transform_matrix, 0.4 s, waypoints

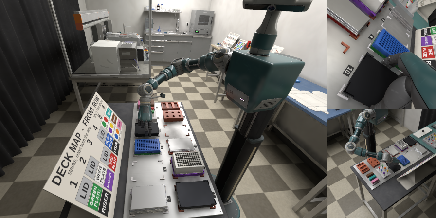R 452 -192 24, 0 0 -100, 19 98 0, 92, tips 15 -7 124, 24 101 125, 7 100 125, -10 40 66, -21 39 60. Base. Camera 595 481 613, -27 -79 -55, -96 29 5
matrix: -0.982 0.188 0.002 0.452 0.188 0.982 -0.004 -0.192 -0.003 -0.003 -1.000 0.024; gripper: 0.092; thumb: 0.015 -0.007 0.124; index: 0.024 0.101 0.125; middle: 0.007 0.100 0.125; ring: -0.010 0.040 0.066; little: -0.021 0.039 0.060
base: 0.000 0.000 0.000

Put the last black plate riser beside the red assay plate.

matrix: -0.982 0.189 -0.005 0.452 0.189 0.982 0.002 -0.192 0.005 0.001 -1.000 0.022; gripper: 0.073; thumb: 0.016 0.020 0.126; index: 0.023 0.086 0.127; middle: 0.006 0.087 0.125; ring: -0.010 0.040 0.063; little: -0.021 0.039 0.057
base: 0.000 -0.001 0.000
